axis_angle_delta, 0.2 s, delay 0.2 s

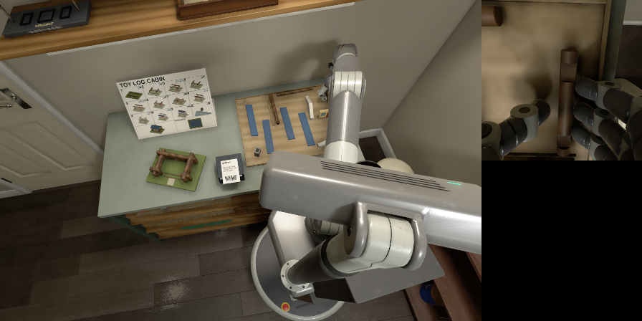R 692 -352 38, 0 0 -100, -15 -99 0, 25, tips 0 -25 176, 30 23 178, 0 24 178, -30 24 179. Base. Camera -70 266 1137, 45 -6 -89, -27 -96 -7

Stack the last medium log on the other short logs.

position: 0.0 -0.1 -0.4; rotation: 0.76 0.46 -0.47 0.1; gripper: 2.6; thumb: 0.0 0.0 0.0; index: 0.0 0.0 0.0; middle: 0.0 0.0 0.0; ring: 0.0 0.0 0.0
base: 0.0 0.0 0.0
